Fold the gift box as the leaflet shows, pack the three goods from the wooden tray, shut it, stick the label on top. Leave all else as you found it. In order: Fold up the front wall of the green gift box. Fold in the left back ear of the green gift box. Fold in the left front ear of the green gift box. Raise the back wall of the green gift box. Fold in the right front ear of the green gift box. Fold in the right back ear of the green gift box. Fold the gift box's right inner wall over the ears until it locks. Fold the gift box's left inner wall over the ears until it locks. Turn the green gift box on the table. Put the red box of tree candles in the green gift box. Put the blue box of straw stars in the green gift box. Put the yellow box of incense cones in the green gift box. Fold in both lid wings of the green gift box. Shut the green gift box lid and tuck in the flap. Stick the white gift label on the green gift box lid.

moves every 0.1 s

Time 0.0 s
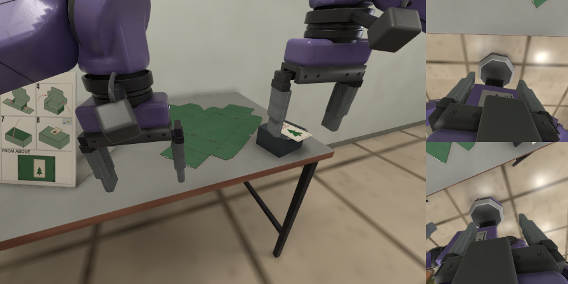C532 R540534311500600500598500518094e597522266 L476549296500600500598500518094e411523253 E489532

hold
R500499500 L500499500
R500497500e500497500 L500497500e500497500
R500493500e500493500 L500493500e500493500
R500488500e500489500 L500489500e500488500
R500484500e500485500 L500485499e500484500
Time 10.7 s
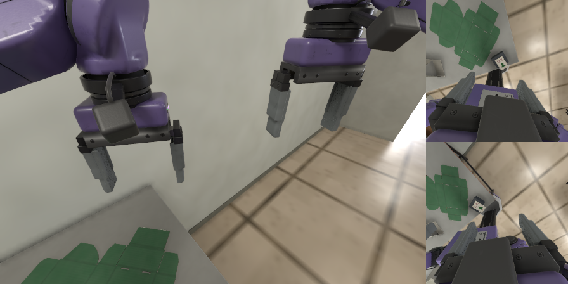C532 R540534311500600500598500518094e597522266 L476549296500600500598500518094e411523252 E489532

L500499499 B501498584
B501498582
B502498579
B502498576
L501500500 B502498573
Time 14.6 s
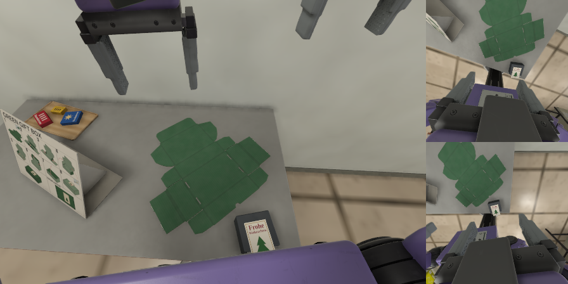C555 R546525313500600500599500512094e600512265 L482540303500600500599500512094e414514264 E493554

L498509512502496501500
L496516521503493502500
L494524531504491503500
L492532539505488504500
L490540547507486504500
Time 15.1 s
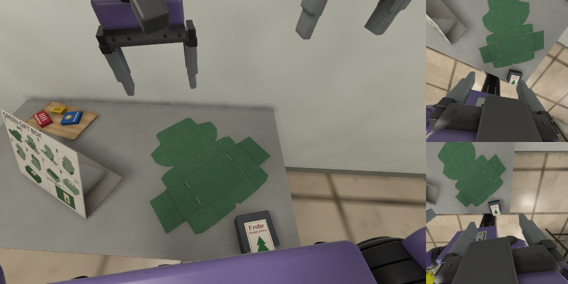C554 R546525313500600500599500512094e600512265 L480547313497600504597502522094e414516268 E493554

L488548553509484505500
L486557557510483505500
L484566560512482505500
L482575561513482505500
L482584560515483505500
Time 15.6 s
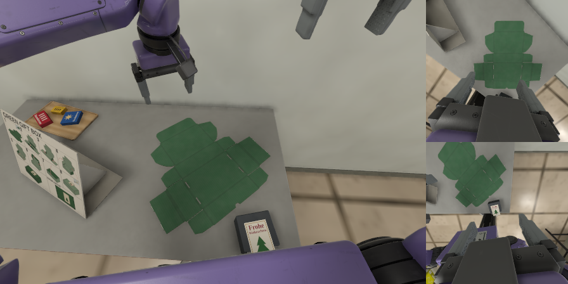C555 R546525313500600500599500512094e600512265 L474572337486598516588505547094e414526278 E493554

L483593556516484504500e502537527
L485602550517486503500e502540526
L488610542516488500500e502545525
L494618530516491497500e502551524
L501620517515494493500e502554521
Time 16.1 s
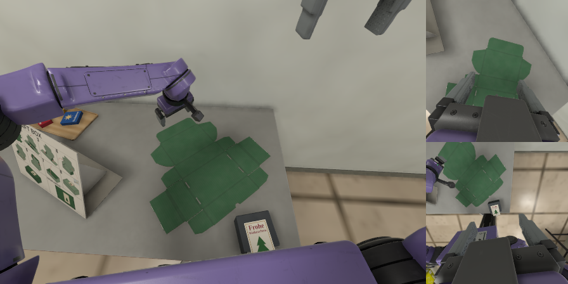C555 R546525313500600500599500512094e600512265 L468616358478592534577495564094e416544290 E493554

L513607507514495485500e497551514
L526576504515495475500e489543506
L536539505516492465500e481535499
L542509506515490458500e474527493
L545489506512490454500e472524490
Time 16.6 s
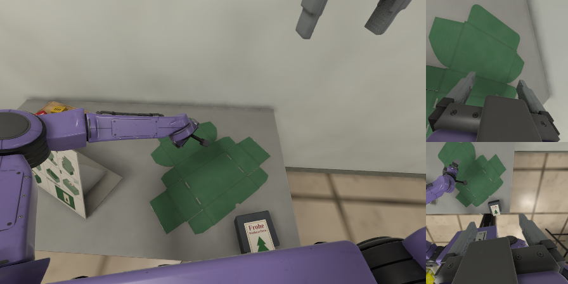C555 R546525313500600500599500512094e600512265 L478646361505585552560455567094e412562292 E493554

L543476505510491451500e469520486
L537464505508494449500e469518484
L529453502506498449500e466515480
L521446496503503450500e464515475
L514444486499507453500e465513474
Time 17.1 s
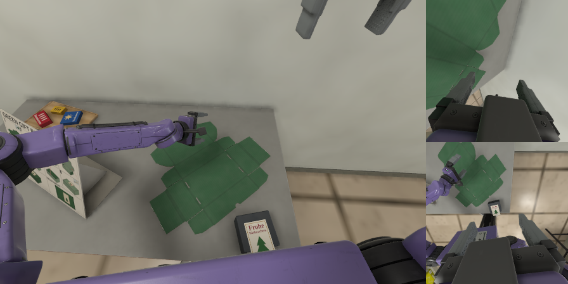C555 R546525313500600500599500512094e600512265 L494631363554556562507423563094e398569286 E493554

L507446476496511457500e466513472
L502451466492515462500e468511470
L496458457489519468500e470512468
L491467449486522475500e472510468
L488477443487525484500e476508470
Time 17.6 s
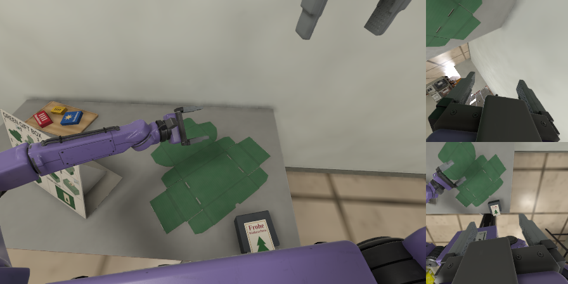C555 R546525313500600500599500512094e600513265 L494612348587524542482435574094e385574273 E493554

L495493441498532498500e486510481
L506512445518541512500e502511501
L513532454536549523500e516509519
L511547466546552528500e524511527
L502555478547552530500e528512529
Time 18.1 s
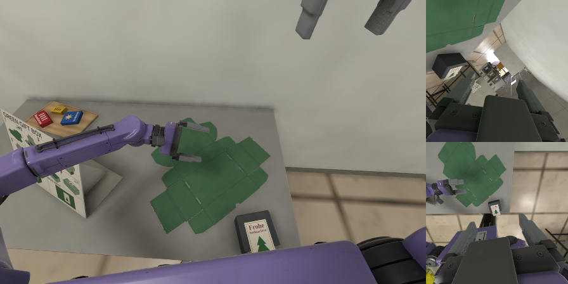C554 R546525313500600500599500512094e600512265 L496618326593537494535421550094e386578274 E493554

L492557490544549530500e529512527
L483554501539545530500e529510525
L476549511535541530500e528509522
L473543519531537529500e526508519
L471535525527533528500e525506517
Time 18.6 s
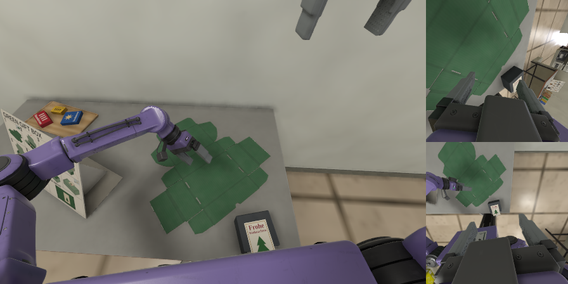C554 R546525313500600500599500512094e600512265 L490640326555581477573441467094e398583284 E493554

L472526528524528527500e523507514
L473519529520524525500e522508512
L476513528517521523500e519508509
L478509526514517520500e516504508
L482504523512514517500e514503507
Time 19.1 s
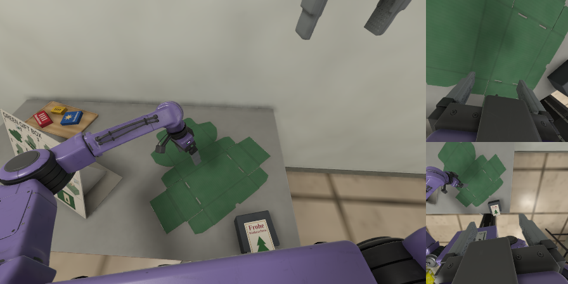C555 R546525313500600500599500512094e600512265 L478649338516598491567483428094e407586289 E493554

L485502519509511514500e511503505
L489500514507508510500e507502503
L493500509504505507500e505501502
Le503501501
hold
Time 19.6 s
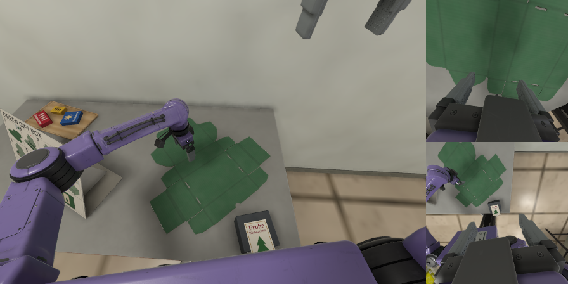C555 R546525313500600500599500512094e600512265 L474650344500600499559499420094e410587290 E493554

hold
hold
hold
R499503501500499499500
R497511504499497497500
R494522507497493495500
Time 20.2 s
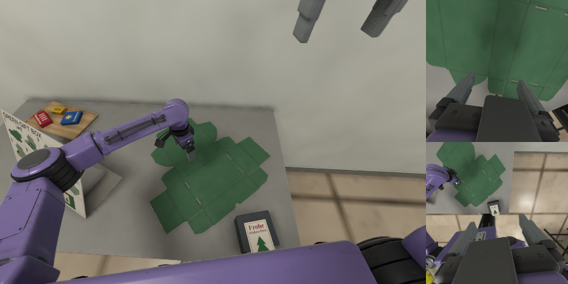C554 R546527314502600500599498514094e600513266 L474650344500600500559500420094e410587290 E493554

R492534511495489492500
R489545513494484490500 L500500501
R487556513493480489500e494514530
R485565511492475488500e493518534
R484574508491471488500e492523538
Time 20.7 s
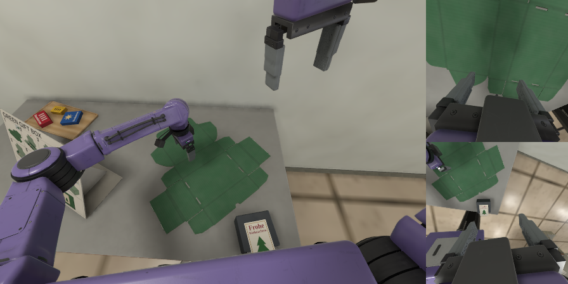C555 R541549319519598492590486541094e598517277 L474650345500600499559500420094e410587290 E493554

R482580503491467489500e492529541
R481585497490463491500
R481587491490459493500
R480586483489456496500
R478583476489454500500e493551536
